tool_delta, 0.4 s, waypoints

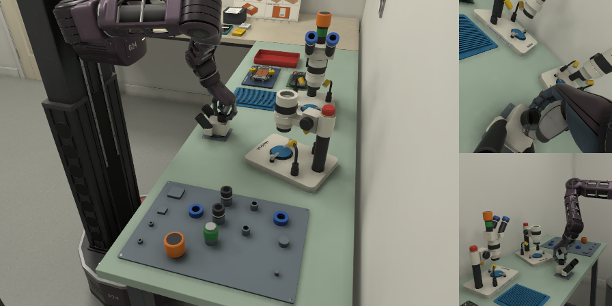R -21 582 1012, -15 99 5, 95 16 -28, 25, tips 13 20 104, 20 57 105, 5 58 105, -9 35 47, -18 35 43. Base. Camera 651, 0 59 81, 100 0 0

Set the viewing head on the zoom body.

R497506453500501507485t501524492i498490497m500488495r500501500l500500500 B500500500
